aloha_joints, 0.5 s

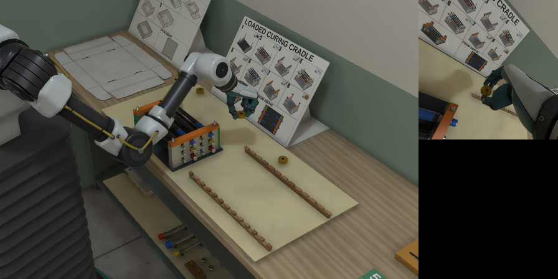R joints 32 20 92 8 -86 17, 572 -386 153, 0 0 -100, 94 -33 0, 23, tips 14 28 124, 23 66 125, 6 66 125, -10 43 56, -22 42 51. Torso joints 348. Base. Camera -617 -1262 1138, 62 52 -59, 64 -77 0
[0.554, 0.349, 1.611, 0.142, -1.507, 0.295, 0.23, 0.014, 0.028, 0.124, 0.023, 0.066, 0.125, 0.006, 0.066, 0.125, -0.010, 0.043, 0.056, -0.022, 0.042, 0.051, 0.348, 0.000, 0.000, 0.000]

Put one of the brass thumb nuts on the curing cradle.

[0.405, 0.248, 1.859, 0.081, -1.604, 0.285, 0.08, 0.016, 0.040, 0.121, 0.023, 0.060, 0.124, 0.006, 0.061, 0.123, -0.010, 0.042, 0.056, -0.021, 0.042, 0.051, 0.348, 0.000, 0.000, 0.000]
